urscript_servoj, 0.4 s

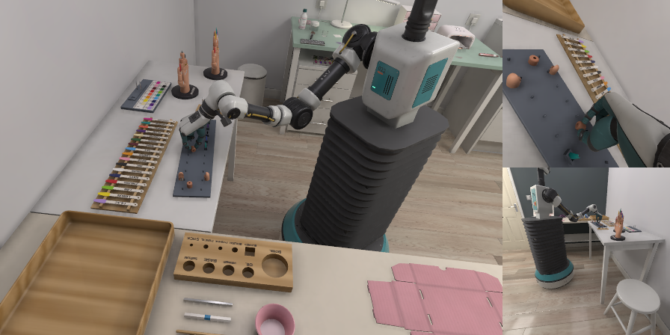R joints 48 0 74 -11 -79 5, 667 -270 814, -3 -12 -99, 99 -15 -1, 3, tips 15 34 124, 16 58 125, 6 45 63, -10 43 56, -22 42 51. Torso joints 247. Base. Camera 1004 558 1516, -44 -60 -66, -85 53 8
servoj([0.8368, 0.0015, 1.2891, -0.1958, -1.3792, 0.0842])
rq_move(248)
set_thumb([0.015, 0.034, 0.124])
set_index([0.016, 0.058, 0.125])
set_middle([0.006, 0.045, 0.063])
set_ring([-0.010, 0.043, 0.056])
set_little([-0.022, 0.042, 0.051])
set_torso([0.247])
set_base([0.000, 0.000, 0.0000])

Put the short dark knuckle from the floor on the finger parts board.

servoj([0.8239, 0.0052, 1.3009, -0.1907, -1.3692, 0.0865])
rq_move(255)
set_thumb([0.017, 0.042, 0.121])
set_index([0.018, 0.049, 0.123])
set_ring([-0.010, 0.043, 0.055])
set_little([-0.021, 0.042, 0.051])
